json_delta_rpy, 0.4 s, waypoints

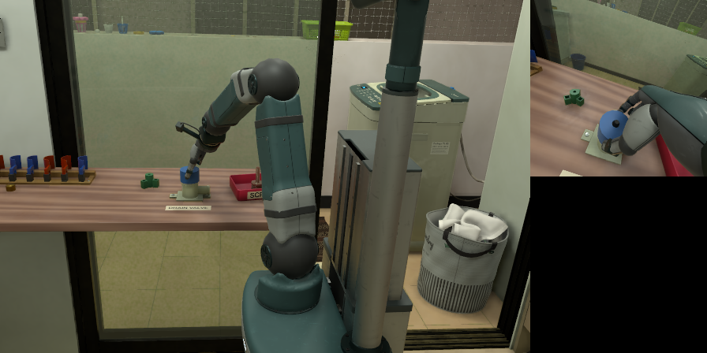R 283 -519 85, 41 -4 -91, -17 -98 -4, 34, tips 13 13 124, 16 78 125, 7 45 62. Base. Camera 218 878 622, -11 -92 -37, -99 10 4

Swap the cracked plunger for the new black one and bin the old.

{"arm": {"position": {"x": -1.0, "y": 1.4, "z": -2.5}, "rotation": {"roll": 0.4, "pitch": -8.5, "yaw": -8.6}, "grip": 0.19, "thumb": {"thumb_x": 5.0, "thumb_y": 23.1, "thumb_z": -3.1}, "index": {"index_x": 1.7, "index_y": -21.5, "index_z": -4.9}, "middle": {"middle_x": 0.0, "middle_y": 0.1, "middle_z": 0.0}}, "base": {"forward": 0.1, "left": 0.0, "turn_left": 0.0}}
